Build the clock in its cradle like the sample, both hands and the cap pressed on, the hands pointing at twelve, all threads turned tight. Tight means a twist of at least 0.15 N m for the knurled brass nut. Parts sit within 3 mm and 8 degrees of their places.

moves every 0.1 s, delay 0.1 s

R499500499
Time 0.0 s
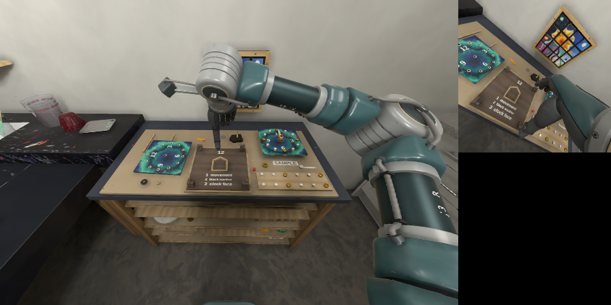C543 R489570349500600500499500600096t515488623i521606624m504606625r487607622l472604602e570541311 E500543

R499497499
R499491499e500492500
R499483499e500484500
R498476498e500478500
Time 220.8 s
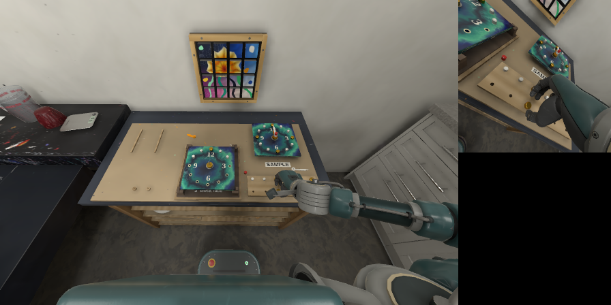C554 R548649314500600500500500600031t515524624i524570625m506570625r490541566l479539559e619570256 E500554

R499510499t500502500m500499500l500501500
R498506499t501508498i500496499m500497499r500500498l500500499
Rt500501500i500499500m501500500r500499500l500499500
Rt500505499i500497499m500497499r500500499l500500499
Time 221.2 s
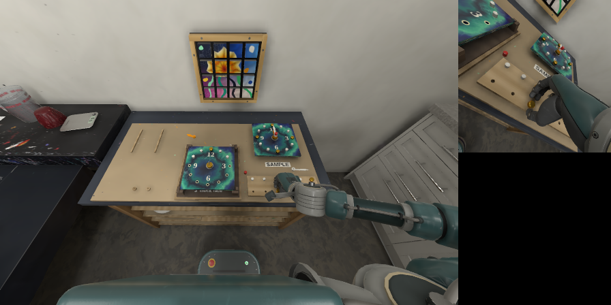C554 R548653314500600500500500600024t515528624i524566625m506568625r490541565l478540559e619572257 E500554

Rt500508498i499494499m500495499r500500497l501500497
Rt501510498
Rt500494502i500502501m500502502r500500502l500500502
Rt499491502i501506501m500504502r500500502l500500503
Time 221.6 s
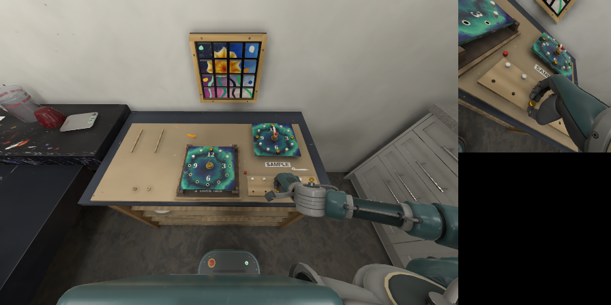C554 R548654314500600500500500600013t515534622i523562624m506563623r490540562l479539556e619572257 E500554

Rt499490502r500500502l500500502
Rt500498501i501504501m500501501r500500501l500500501
R500500500t500506500i500498501m500496501
Rt500508500r500500501
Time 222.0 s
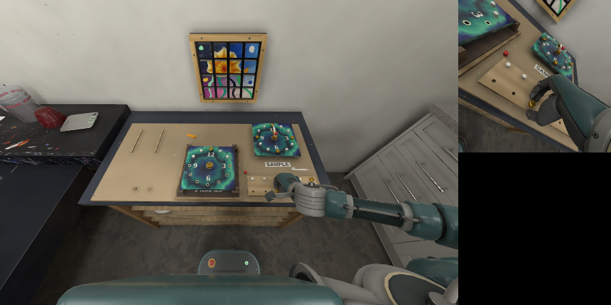C554 R548653314500600500500500600023t515526625i523565625m506564625r490540565l478539559e619572257 E500554

R500500500t500507499i500496500m500495500l501500500
Rt500506500i500495500m500494500
Rt500501500i500495500
Ri500495500m500499499
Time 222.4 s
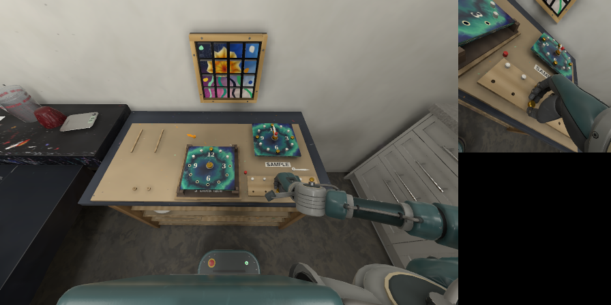C554 R548653314500600500500500600014t515531625i523560625m506560626r490540566l479539559e619572257 E500554

Ri500495500m500500499
Rt501508498i500498499m500496499
Rt501515496i499496498m499493498r500500498l500500498
Rt502521493i498493496m499491496r500500497
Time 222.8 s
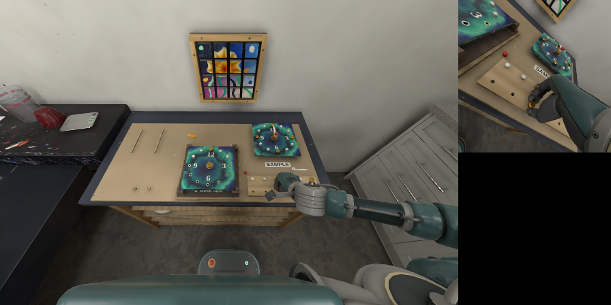C554 R549653314500600500500500600012t515531625i524557626m507560625r490540566l479539559e619572257 E500554

R499499499t502521493m499491496r500500497l501500497
R499496499r500500497
R499492499t502519494i499493498r500500497l501501498
R499488499m500490496r500500497l500500498
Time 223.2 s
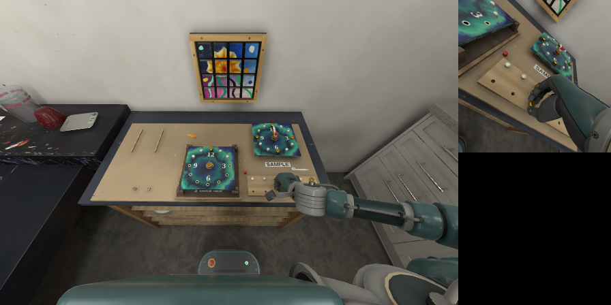C554 R548652313500600500500500600009t515534625i523557625m505559626r490540562l479539556e619571257 E500554

R494488502
R486491506t501518494i498492497r500501497l500500498
R476492511
R469491515
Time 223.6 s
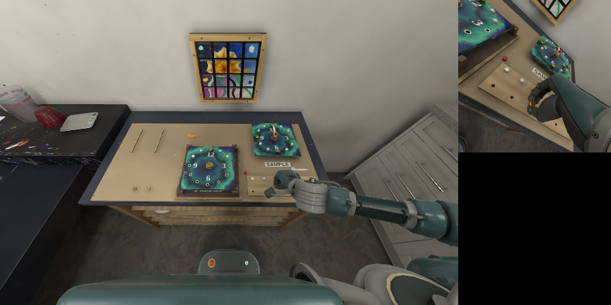C554 R545648315500600500500500600009t515534625i524557625m506559626r490541559l479540554e617573261 E500554

R460490519t501517494r500501498l500501498e478518541
R453489523t500512496i499495498m500492496e472519548
R448488526e464519552
R446488527t500513496r499501499l500501499e459517551
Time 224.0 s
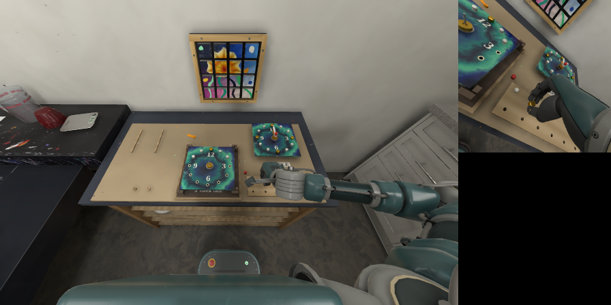C554 R528644324500600500500500600009t515534625i524557625m506559626r490542557l478541552e606581280 E500554

R447488526e457513546
R451489523e458510539
R458493519e463508530
R466498516e469506523
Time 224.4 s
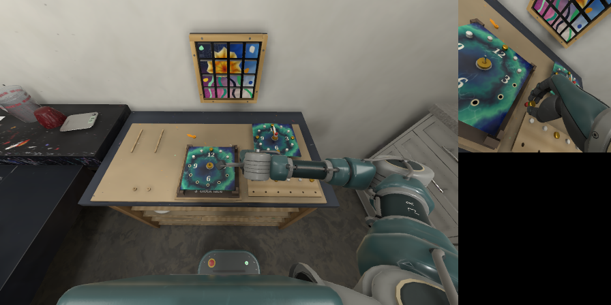C554 R508640334500600499500501600009t515533625i524557625m506559626r490542556l478542551e589586297 E500554

R475501512
R482503508
R489502504
hold
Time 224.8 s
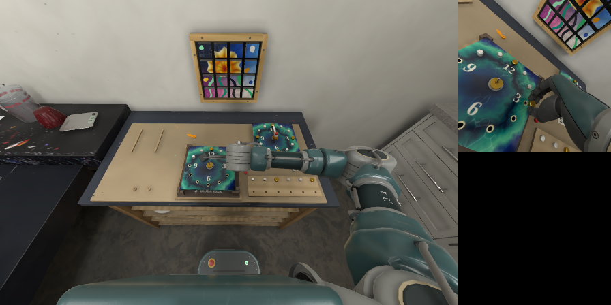C554 R499640339500600500500500600009t515533625i524557625m506559626r490542556l478542551e581588301 E500554

hold
hold
hold
R499502500
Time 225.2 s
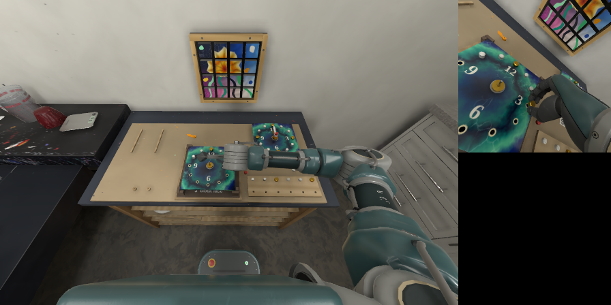C554 R498641339500600500500500600009t515533625i524557625m506559626r490542556l478542551e581588301 E500554

R498504500
R498505499
R499504499
R500504499
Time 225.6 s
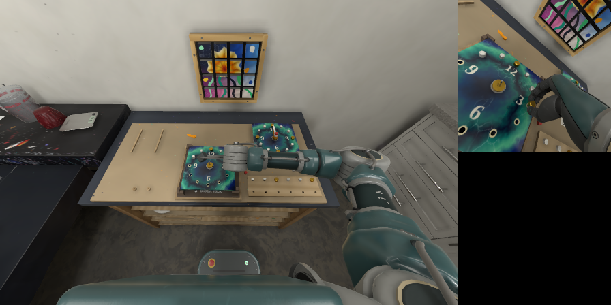C554 R498642339500600500500500600009t515533625i524557625m506559626r490542556l478542551e581589301 E500554

R500504500
R499504499
R499503499
hold
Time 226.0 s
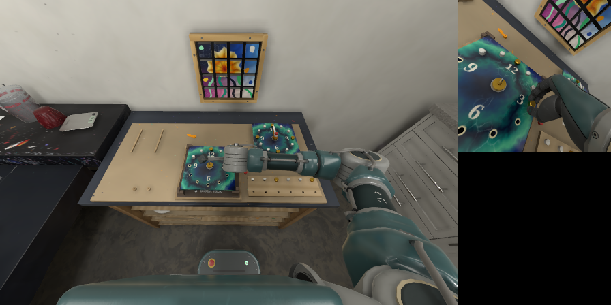C554 R498644339500600500500500600009t515533625i524557625m506559626r490542556l478542551e581590301 E500554

hold
hold
R499500499t500507498i499497499m500496498
Rt500501500i500499500m500499500
R499501499t500499500i500501500m500501500
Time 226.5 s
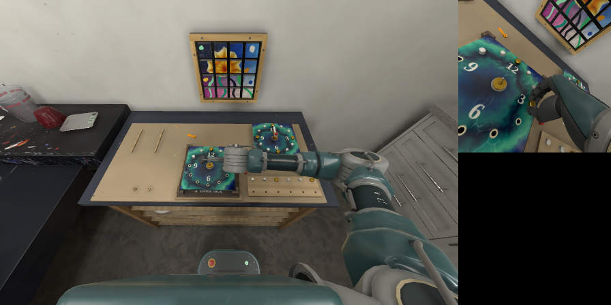C554 R498644339500600500500500600010t515533625i524557625m506560626r490542556l478542551e581590301 E500554

Rt500499500i500502500m500502500
Rt500498500i500503500m500502500
Rt500497500i500503500m500503500
Rt500491500i500508500m500509500r500500503l500499503
